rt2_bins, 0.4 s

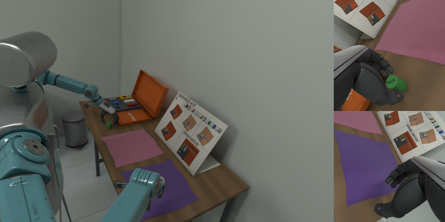R 418 -307 118, 0 0 -100, 81 58 0, 49, tips 15 15 124, 21 78 125, 4 79 125. L 447 350 44, 0 0 -100, -87 49 0, 43, tips 15 -19 124, 21 -76 125, 4 -77 125. Base. Camera 165 -702 730, 49 74 -47, 86 -50 12

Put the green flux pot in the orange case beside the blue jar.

0 128 128 128 128 128 128 125 128 128 128 128 128 128 128 128 128 128 128 124 128 128 128 133 128 128 128 128 128 128 128 128 128 128 128 128
